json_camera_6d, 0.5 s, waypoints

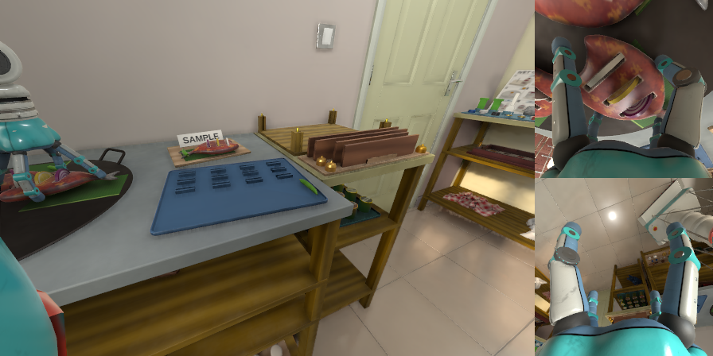R 434 -9 -188, 0 89 45, -77 -29 57, 126, tips 0 -73 123, 72 0 123, 0 72 123, -72 0 123. L -437 10 399, 0 89 45, -41 -42 81, 96, tips 0 57 123, 82 0 120, 0 -52 123, -83 0 119. Base. Head 40 27. Camera 220, 0 -89 -45
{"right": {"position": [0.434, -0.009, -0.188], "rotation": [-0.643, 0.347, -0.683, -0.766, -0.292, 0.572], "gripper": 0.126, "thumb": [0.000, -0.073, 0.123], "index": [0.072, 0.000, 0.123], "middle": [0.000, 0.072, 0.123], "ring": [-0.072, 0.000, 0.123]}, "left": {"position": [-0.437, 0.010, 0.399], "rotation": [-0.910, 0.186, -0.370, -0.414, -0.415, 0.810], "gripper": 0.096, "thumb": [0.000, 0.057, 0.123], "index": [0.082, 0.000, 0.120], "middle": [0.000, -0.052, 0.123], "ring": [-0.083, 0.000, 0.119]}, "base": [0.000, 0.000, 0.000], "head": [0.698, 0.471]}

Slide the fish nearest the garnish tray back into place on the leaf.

{"right": {"position": [0.435, -0.009, -0.188], "rotation": [-0.643, 0.347, -0.683, -0.766, -0.292, 0.572], "gripper": 0.126, "thumb": [0.000, -0.073, 0.123], "index": [0.072, 0.000, 0.123], "middle": [0.000, 0.072, 0.123], "ring": [-0.072, 0.000, 0.123]}, "left": {"position": [-0.427, 0.005, 0.403], "rotation": [-0.968, 0.110, -0.223, -0.249, -0.442, 0.862], "gripper": 0.081, "thumb": [0.000, 0.045, 0.123], "index": [0.084, 0.000, 0.118], "middle": [0.000, -0.036, 0.122], "ring": [-0.083, 0.000, 0.119]}, "base": [0.000, 0.000, 0.000], "head": [0.689, 0.471]}
